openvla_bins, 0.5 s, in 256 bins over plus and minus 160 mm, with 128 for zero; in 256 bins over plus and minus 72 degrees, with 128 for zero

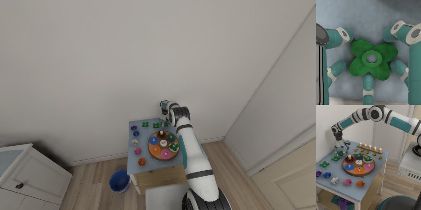R 79 198 1104, 7 81 58, -75 -34 57, 72, tips 0 -44 147, 42 -14 146, 26 35 147, -26 36 146, -42 -13 146. Base. Camera 873, 0 -77 -63

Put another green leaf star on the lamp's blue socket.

128 128 128 128 128 128 86 128 137 128 120 131 128 123 121 128 133 121 128 136 130 128 128 128 128
